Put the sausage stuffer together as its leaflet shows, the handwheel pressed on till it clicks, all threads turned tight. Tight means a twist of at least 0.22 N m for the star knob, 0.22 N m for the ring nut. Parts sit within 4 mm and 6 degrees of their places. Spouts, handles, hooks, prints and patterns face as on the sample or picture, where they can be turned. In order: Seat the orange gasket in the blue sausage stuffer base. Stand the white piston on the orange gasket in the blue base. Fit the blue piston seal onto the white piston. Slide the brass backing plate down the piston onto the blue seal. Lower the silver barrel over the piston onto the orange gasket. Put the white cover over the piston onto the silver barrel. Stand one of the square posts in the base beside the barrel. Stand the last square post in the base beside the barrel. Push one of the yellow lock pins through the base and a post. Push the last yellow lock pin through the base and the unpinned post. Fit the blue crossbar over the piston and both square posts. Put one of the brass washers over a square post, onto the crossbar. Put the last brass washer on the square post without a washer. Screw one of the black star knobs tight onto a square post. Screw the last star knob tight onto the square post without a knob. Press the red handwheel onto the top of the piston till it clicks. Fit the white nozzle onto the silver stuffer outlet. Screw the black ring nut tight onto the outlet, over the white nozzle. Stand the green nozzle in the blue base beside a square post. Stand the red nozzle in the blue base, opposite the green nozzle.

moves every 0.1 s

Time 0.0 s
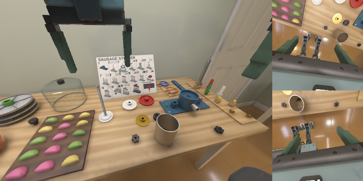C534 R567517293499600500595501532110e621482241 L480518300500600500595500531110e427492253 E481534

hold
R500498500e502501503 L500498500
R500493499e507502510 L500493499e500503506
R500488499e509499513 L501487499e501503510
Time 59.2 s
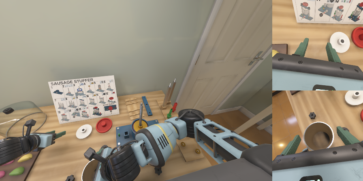C540 R455622266434575502504501600110e559587302 L389630312503575567600499496054e358549216 E488540

R500519500
R500515499e501503498
R500510500e500501499
Re500501499
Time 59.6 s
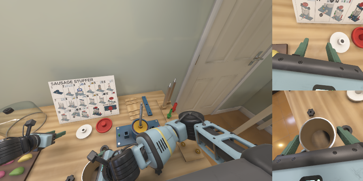C540 R455628266434575502504501600110e560590301 L389630312503574567600499496054e358549216 E488540

R501501500500500499500
hold
hold
R499500500500500500471
hold
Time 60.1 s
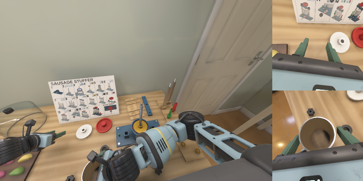C540 R455628266434575502504501600109e560590301 L389630312503574567600499496054e358549216 E488540

hold
hold
hold
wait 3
R500493500 L515500505
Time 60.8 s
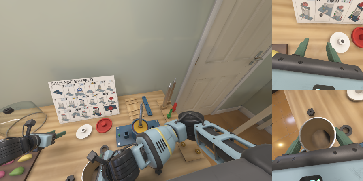C540 R455628266434575502504501600091e560590301 L389630312503574567600499496054e358549216 E488540

R501484500 L531500511
R501471502 L543500517
R502460505 L549500519
R504451512 L546500516500501500500
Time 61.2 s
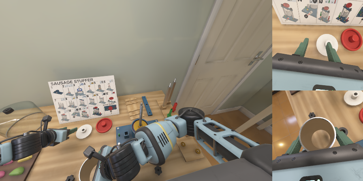C540 R456617267434576502504501600091e559584304 L405630318503575567600499496054e361552229 E488540

R507447519e506464517 L536500512
R509445522e510460517 L520500507
R509445522e511461514 L507500503
R508445522e511463511
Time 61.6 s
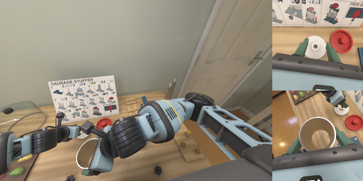C540 R459594276435576502504501600091e562568311 L416630321504575566600499495054e364554237 E488540

R508444523e511463508
R508445523e511465506
R509445523e511466505
R509446522e509468503
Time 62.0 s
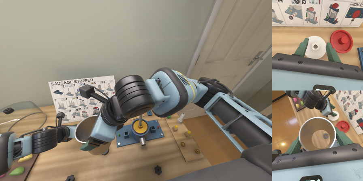C540 R463570286435576502504501600091e566553314 L416631321504575566600499495054e364554237 E488540

R509446523e509470501
R512453525e513477500
R518462528e517482498
R526473533
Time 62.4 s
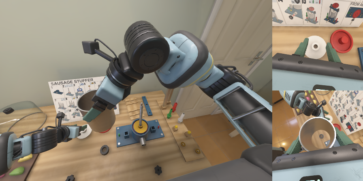C540 R469550297435576502504501600091e572542314 L415631321504575566600499495054e364554237 E488540

R532482536501501501500 L500499500
R538493538
R542497535500501500500
R548500524
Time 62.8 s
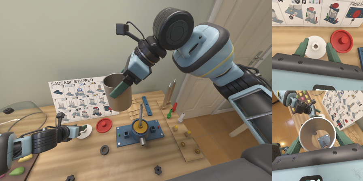C540 R485546313434575503504500600091e587544311 L415631321504575566600499495054e364554237 E488540

R550501514
R542506506
R530515501
R515526499
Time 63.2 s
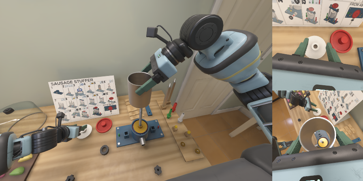C540 R503549317434575503505500600091e603549304 L415631321504575567600499495054e364554237 E488540

R505534499e515516490
R500541500e512518491
R500545500e510521491
R500547500e509523490
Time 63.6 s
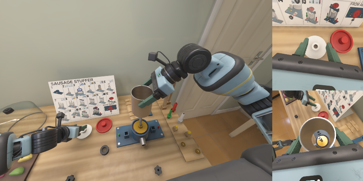C540 R504567316434575503505500600091e609557300 L415631321504575566600499495054e364554237 E488540

R500546499e508522489
R500547500e508521489
R501547499e507520489
R501541499e505517490
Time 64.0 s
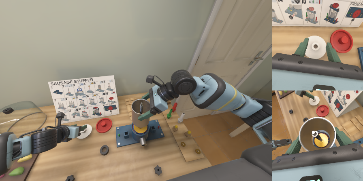C540 R504588316434575503505501600091e612567295 L415630321504575566600499495054e364554237 E488540

R500533500e503514492
R500525500e502510494
R501516500
R501507500
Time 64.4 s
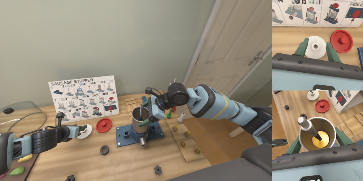C540 R504600316434575503505500600091e613572293 L415631321504575567600499495054e364554237 E488540

hold
hold
hold
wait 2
R500500500
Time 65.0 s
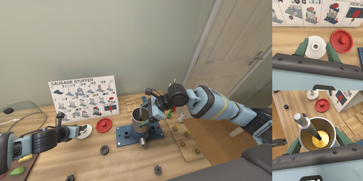C540 R504601316434575503505501600091e613572292 L415631321504575566600499495054e364554237 E488540

R500502500
R500504500
R500504500
R500505500
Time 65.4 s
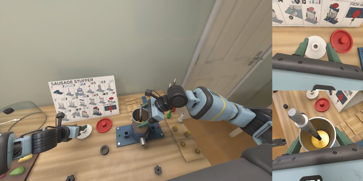C540 R504603316434575503505501600091e613573292 L415631321504575566600499495054e364554237 E488540

R500505500
R500504499
R500505500
R500507500
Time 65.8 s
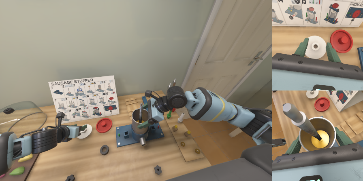C540 R504604317434575502505501600091e613574292 L415631322504575567600499495054e364554237 E488540

R500509500
R500511500
R500513500
R500513500
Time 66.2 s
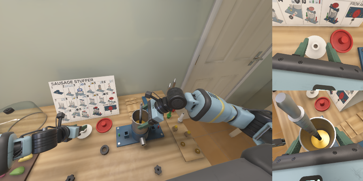C540 R504605316434575502505501600091e613575292 L415631322504575566600499495054e364554238 E488540

R500513501
R500513501
R500513501
R500516501
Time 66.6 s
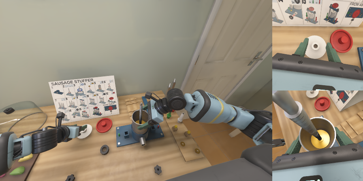C540 R504606317433574503505501600091e613575292 L415631322504575567600499495054e364554238 E488540

R501518501
R500500501500500500500
hold
R500500501
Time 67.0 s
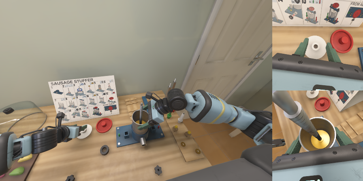C540 R504606316433574502504501600091e613575290 L415631321504575566600499495054e364554237 E488540

R500500501500500499500
hold
hold
hold
R500499500500500500500
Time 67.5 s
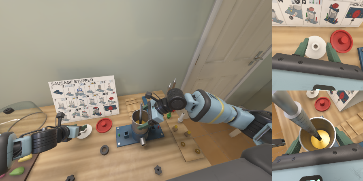C540 R504606316433574502504501600091e613575291 L415631321504575567600499495054e364554237 E488540

hold
hold
hold
R500500500500500500516
hold
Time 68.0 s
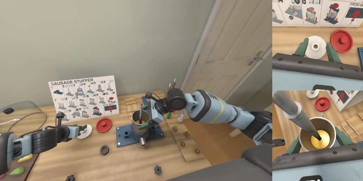C540 R504606316433574502504501600095e613575291 L415631321504575566600499495054e364554237 E488540

hold
R500501500
hold
hold
R505496500500501499500 L500508501
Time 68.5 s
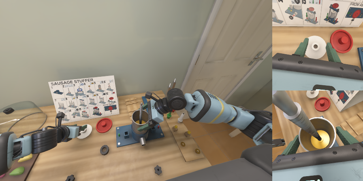C540 R504606316433574502504501600107e613575291 L415631321504575566600499495054e364554237 E488540

R511490499500501498500 L500516501
R517482499 L500523501
R520476500499501499500 L500524500
R520468504499504499500 L500520500
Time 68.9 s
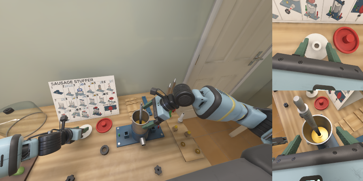C540 R510599316435576503506501600107e618570289 L415639322504575566600499495054e366559239 E488540

R519462508498508498460 L499514500
R516457512496513496460 L500507500
R515456517495517495460
R518463525495520494462
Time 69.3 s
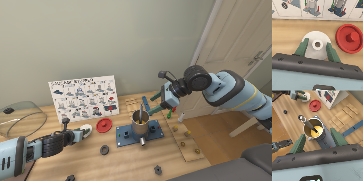C540 R518581322440579511524505597068e620561291 L415643322504575567600499495054e366561239 E488540

R523474532494522493500
R528487538494524493500
R531496543494526492500e497487505
R533501545493527492500
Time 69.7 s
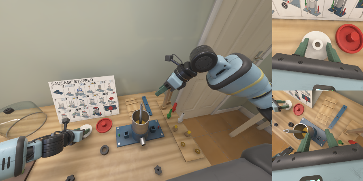C540 R529574338456587522558509581044e618555294 L415643322504575567600499495054e366561239 E488540

R534501545493527492500
R534502544493527492500
R534502543494527492500
R533508541494526491500
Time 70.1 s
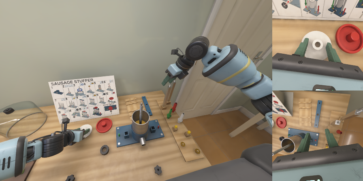C540 R544574357477594527586507550044e613551298 L415643322504575566600499495054e366561239 E488540

R530514538494525492500
R523518529495521493500
R516519519496516495500
R508512509498509497500
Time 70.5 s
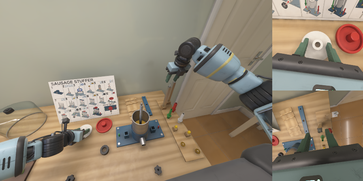C540 R555581370495597523598501520044e607551302 L415643322504575566600499495054e366561239 E488540

R502504503
hold
hold
R500501500
hold
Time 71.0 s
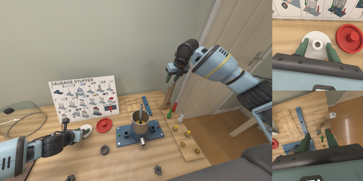C540 R555582371496597523598500518044e606551303 L415643322504575567600499495054e366561239 E488540

hold
R500501500
hold
hold
hold
